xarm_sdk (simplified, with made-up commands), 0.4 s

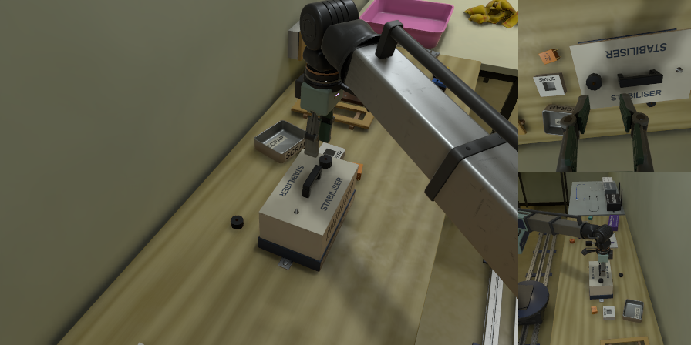R 687 -487 168, 0 1 -100, 8 100 1, 42. Camera 488 101 639, 37 -65 -67, -88 -47 -3
arm.set_servo_cartesian([686.6, -487.2, 168.0, 179.7, -0.1, 175.4])
arm.set_gripper_position(369)

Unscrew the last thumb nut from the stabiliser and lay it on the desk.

arm.set_servo_cartesian([672.2, -503.3, 127.2, 180.0, 0.0, 155.2])
